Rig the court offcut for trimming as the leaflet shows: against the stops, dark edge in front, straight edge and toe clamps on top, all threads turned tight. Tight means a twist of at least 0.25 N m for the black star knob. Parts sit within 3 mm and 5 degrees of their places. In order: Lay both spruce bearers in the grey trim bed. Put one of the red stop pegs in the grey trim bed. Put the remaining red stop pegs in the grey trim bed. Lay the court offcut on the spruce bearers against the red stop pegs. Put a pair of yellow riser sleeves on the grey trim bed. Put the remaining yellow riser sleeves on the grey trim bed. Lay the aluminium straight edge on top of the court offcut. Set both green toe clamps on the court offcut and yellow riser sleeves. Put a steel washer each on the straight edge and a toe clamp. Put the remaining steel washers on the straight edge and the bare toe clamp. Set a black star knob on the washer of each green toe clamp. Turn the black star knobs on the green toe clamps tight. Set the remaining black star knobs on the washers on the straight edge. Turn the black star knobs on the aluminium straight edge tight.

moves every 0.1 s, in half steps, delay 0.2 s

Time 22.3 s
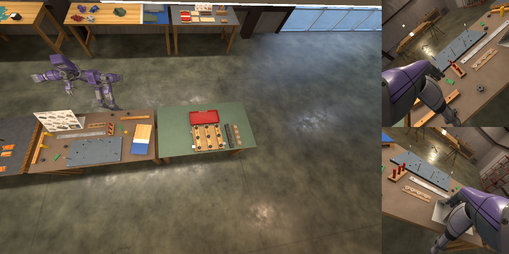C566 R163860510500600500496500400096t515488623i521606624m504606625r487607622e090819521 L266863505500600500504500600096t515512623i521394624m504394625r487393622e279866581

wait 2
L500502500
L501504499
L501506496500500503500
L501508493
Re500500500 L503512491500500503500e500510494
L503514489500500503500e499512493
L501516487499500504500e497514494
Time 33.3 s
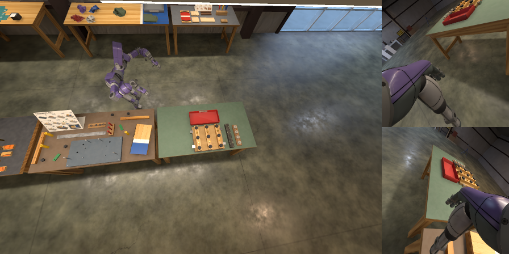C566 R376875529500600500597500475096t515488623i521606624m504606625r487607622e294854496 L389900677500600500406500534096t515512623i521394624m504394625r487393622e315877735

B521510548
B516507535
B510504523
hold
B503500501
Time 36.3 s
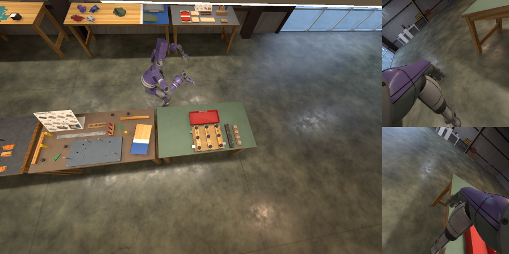C566 R527875580500600500600500497096t515488623i521606624m504606625r487607622e455854529 L506900727500600500401500512096t515512623i521394624m504394625r487393622e422877767

B576500500
B574500500
B573500501
B570500501
B568500501
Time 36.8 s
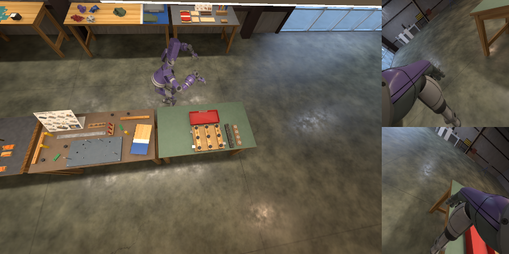C566 R567875586500600500600500497096t515488623i521606624m504606625r487607622e495854535 L546900733500600500401500512096t515512623i521394624m504394625r487393622e462877773

B564500500
B562500500
B559500500
B556500501
B551500501
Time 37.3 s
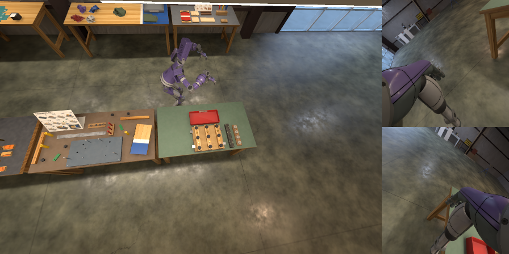C566 R602875592500600500600500497096t515488623i521606624m504606625r487607622e530854540 L581900738500600500401500512096t515512623i521394624m504394625r487393622e496877778

B547500500
B543500500
B538500500
B534500501
B529500500
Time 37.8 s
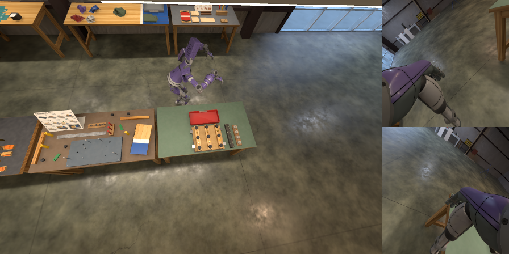C566 R629875596500600500600500497096t515488623i521606624m504606625r487607622e556854544 L607900742500600500401500511096t515512623i521394624m504394625r487393622e522877782

B524500500
B519500500
B514500500
B509500500
hold
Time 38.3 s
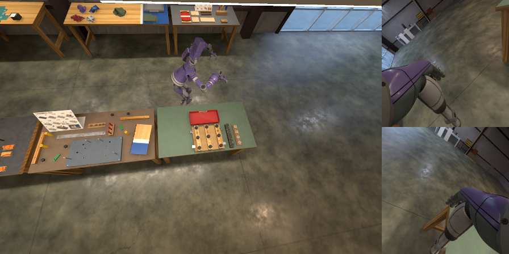C566 R643875598500600500600500497096t515488623i521606624m504606625r487607622e571854546 L622900744500600500401500511096t515512623i521394624m504394625r487393622e537877784

hold
hold
B501500500
B505500500
B510500500
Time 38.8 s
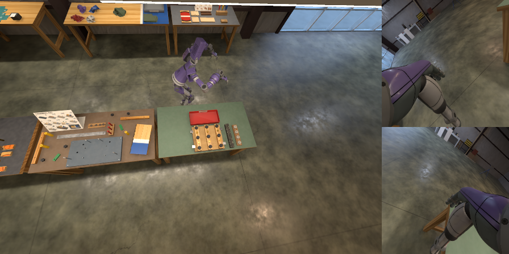C566 R645875598500600500600500497096t515488623i521606624m504606625r487607622e573854547 L623900744500600500401500511096t515512623i521394624m504394625r487393622e539877784

B515500500
B520500499
B525500499
B530500499
B534500500
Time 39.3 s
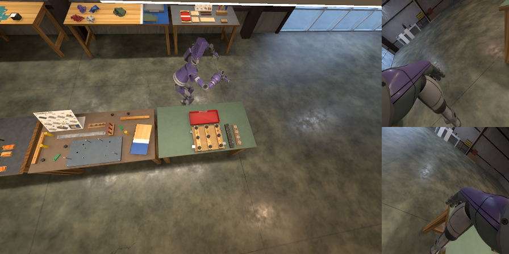C566 R651875599500600500600500497096t515488623i521606624m504606625r487607622e579854548 L629900745500600500401500511096t515512623i521394624m504394625r487393622e545877785

B539500499
B543500499
B548500499
B552500499
B555500499
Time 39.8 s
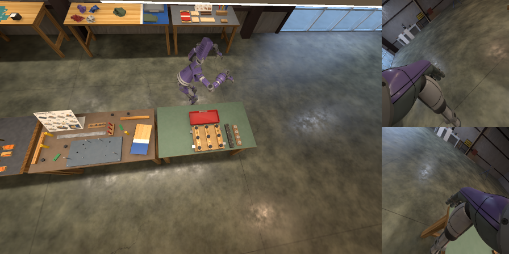C566 R669875601500600500600500497096t515488623i521606624m504606625r487607622e597854550 L648899747500600500401500512096t515512623i521394624m504394625r487393622e564877788

B560500499
B563500499
B565500498
B568501498
B570501498
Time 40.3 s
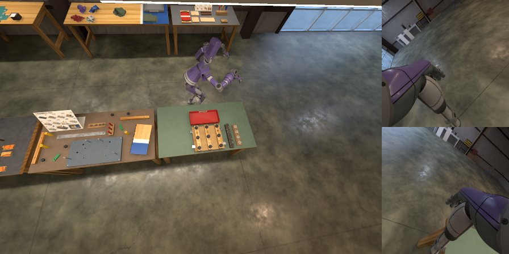C566 R699875605500600500600500497096t515488623i521606624m504606625r487607622e626854554 L678900751500600500401500512096t515512623i521394624m504394625r487393622e594877792

B572500499
B574500499
B575500498
B576500498
B578500498
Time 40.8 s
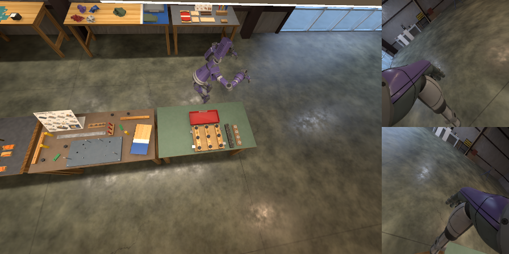C566 R735875609500600500600500496096t515488623i521606624m504606625r487607622e663854559 L715899756500600500401500513096t515512623i521394624m504394625r487393622e631877797

B579500499
B577500498
B577500498
B575500498
B576500499
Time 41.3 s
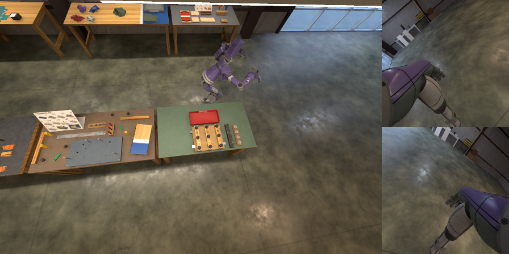C566 R775875614500600500600500495096t515488623i521606624m504606625r487607622e702854564 L757900760500600500401500513096t515512623i521394624m504394625r487393622e673877802

B574500499
B571500498
B568500498
B567500499
B565500499
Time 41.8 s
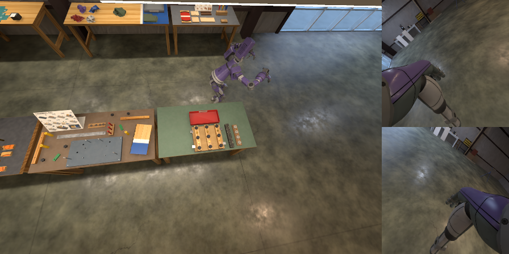C566 R814875618500600500600500495096t515488623i521606624m504606625r487607622e740854568 L796900765500600500401500514096t515512623i521394624m504394625r487393622e712877806

B561500499
B557500498
B553501499
B550501499
B546500499
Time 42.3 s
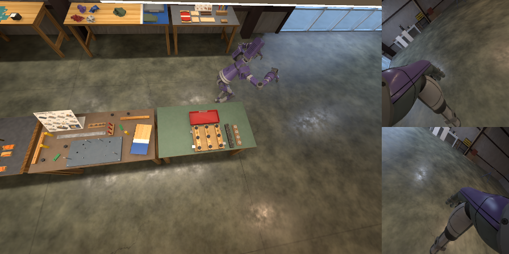C566 R847875621500600500600500494096t515488623i521606624m504606625r487607622e773854572 L829900768500600500401500514096t515512623i521394624m504394625r487393622e746877810

B542500499
B537500499
B533500499
B528500499
B523500500
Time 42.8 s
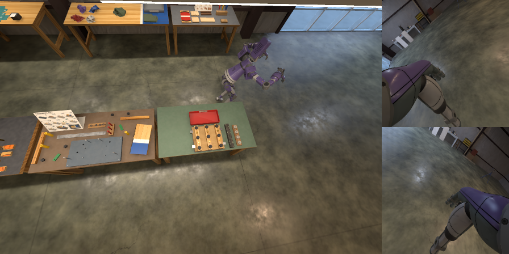C566 R870875623500600500600500494096t515488623i521606624m504606625r487607622e796854574 L853900770500600500401500515096t515512623i521394624m504394625r487393622e770877813

B517500500
B512500500
B507500500
B503500499
B505500495
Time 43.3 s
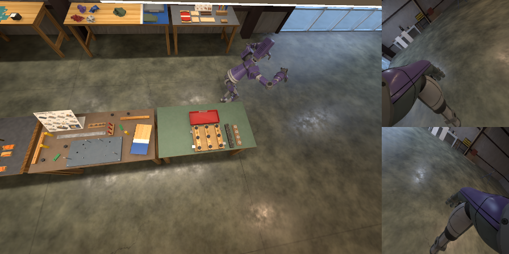C566 R881875624500600500600500494096t515488623i521606624m504606625r487607622e807854576 L864900771500600500401500515096t515512623i521394624m504394625r487393622e781877814

B510500489
B516500481
B523499474
B529499467
B534499462
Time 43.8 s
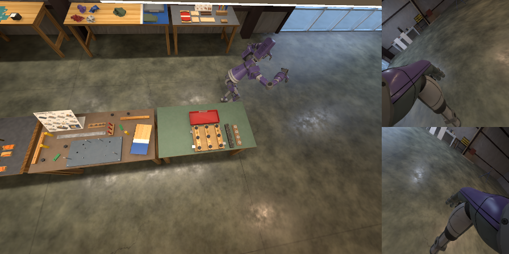C566 R882875621500600500600500491096t515488623i521606624m504606625r487607622e807854574 L870899768500600500402500518096t515512623i521394624m504394625r487393622e789877813

B540499455
B545498450
B550497445
B554497439
B559496433
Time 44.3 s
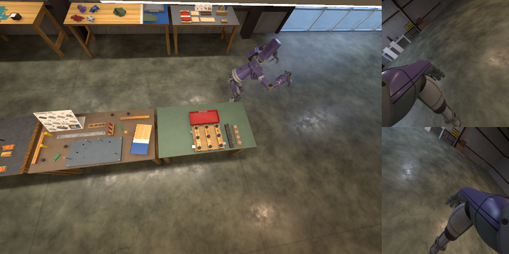C566 R890874603500600500597500476096t515488623i521606624m504606625r487607622e808854567 L899900750500600500405500532096t515512623i521394624m504394625r487393622e825877807

B561496430
B565496426
B568495423
B572495419
B573494418
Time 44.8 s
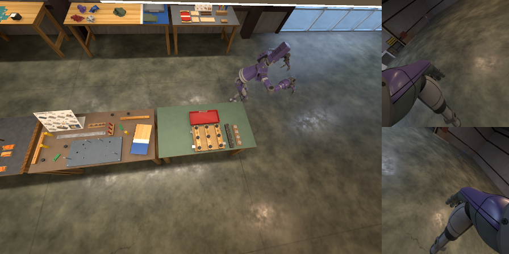C566 R895875570500600500588500453096t515488623i521606624m504606625r487607622e808854556 L941900711500600500416500554096t515512623i521394624m504394625r487393622e882877784

B575494415
B576494413
B575494415
B576494413
B575494415
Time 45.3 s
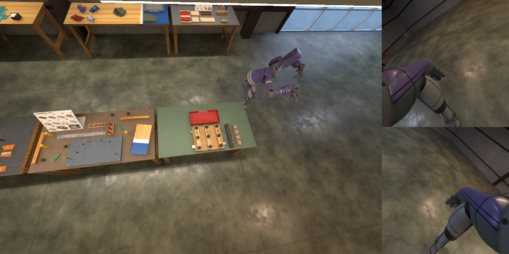C566 R892875529500600500570500429096t515488623i521606624m504606625r487607622e803854542 L977900650500600500436500577096t515512623i521394624m504394625r487393622e943877737

B574494416
B572494418
B572495418
B568495423
B566496425
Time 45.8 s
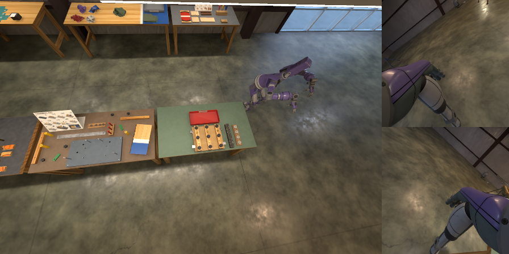C566 R874874491500600500545500411096t515488623i521606624m504606625r487607622e794854530 L993900579500600500463500593096t515512623i521394624m504394625r487393622e988877672

B563496428
B559496433
B554497439
B550497444
B545498449
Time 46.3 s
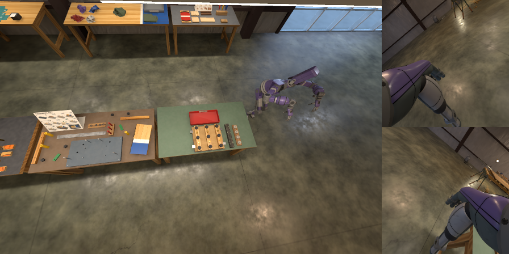C566 R851875463500600500519500402096t515488623i521606624m504606625r487607622e784854523 L989900517500600500489500599096t515512623i521394624m504394625r487393622e999877608

B541498453
B535499460
B529499467
B523500474
B517500480
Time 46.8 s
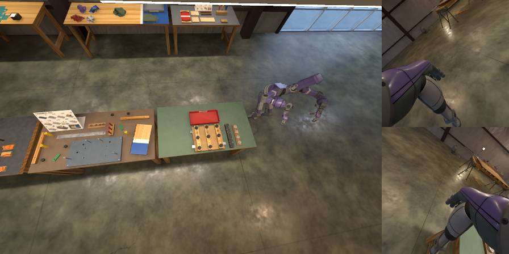C566 R831875448500600500501500400096t515488623i521606624m504606625r487607622e776854519 L976900476500600500507500600096t515512623i521394624m504394625r487393622e999877562

B512500487
B506500494
B504500499
B506500500
B513500500
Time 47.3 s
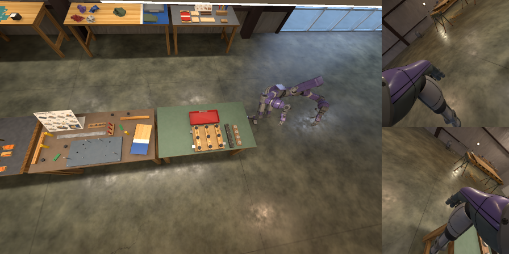C566 R823875444500600500495500400096t515488623i521606624m504606625r487607622e773854518 L970900462500600500514500599096t515512623i521394624m504394625r487393622e999877546

B520500500
B526500500
B532500500
B538500500
B543500501
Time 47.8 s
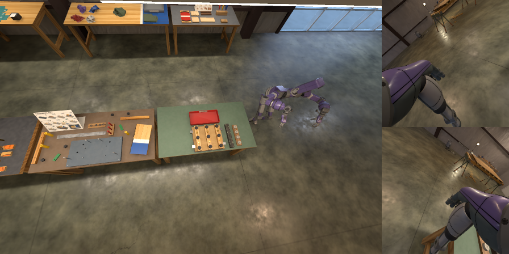C566 R824875437500600500495500400096t515488623i521606624m504606625r487607622e774854510 L971900455500600500514500599096t515512623i521394624m504394625r487393622e999877539

B547500501
B552500501
B556500500
B561500500
B564500500
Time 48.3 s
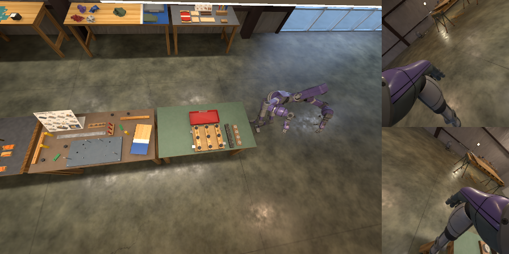C566 R827875414500600500495500400096t515488623i521606624m504606625r487607622e777854487 L974900432500600500514500599096t515512623i521394624m504394625r487393622e999877516

B567500501
B570500501
B572500501
B575500500
B575500500
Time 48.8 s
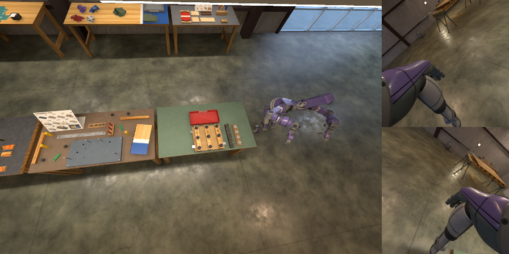C566 R831875380500600500495500400096t515488623i521606624m504606625r487607622e782854453 L978900399500600500513500599096t515512623i521394624m504394625r487393622e999877482

B577500501
B576500501
B576500501
B575500501
B574500501
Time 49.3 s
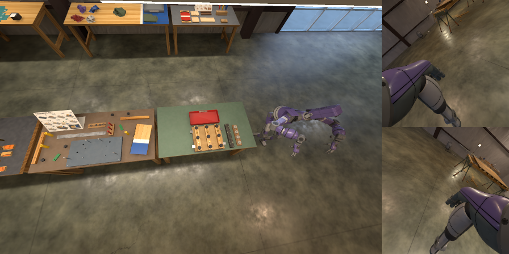C566 R837875340500600500495500400096t515488623i521606624m504606625r487607622e787854413 L983900359500600500513500599096t515512623i521394624m504394625r487393622e999877443

B571500500
B568500500
B566500501
B565500501
B561500500
